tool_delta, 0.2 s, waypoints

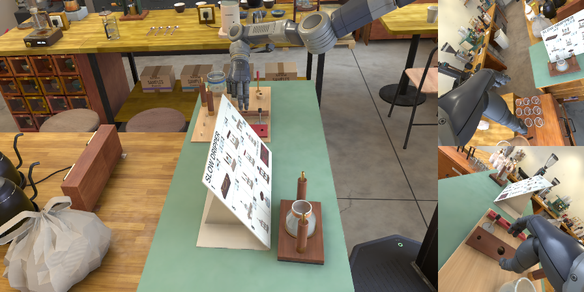R 34 629 1079, -3 97 -26, -10 -26 -96, 57, tips 15 11 124, 24 83 125, 6 83 126, -10 40 66, -21 39 59. L 382 264 395, 0 100 0, 97 0 24, 96, tips 15 12 123, 21 -106 124, 4 -106 125, -13 -107 122, -28 -104 102. Base. Camera 1613, -5 60 80, 100 8 0

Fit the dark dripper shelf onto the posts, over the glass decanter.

R501501500500500500501t500500500i500500500m500500500r500500500l500500500 L500500500500500500500 B500500500
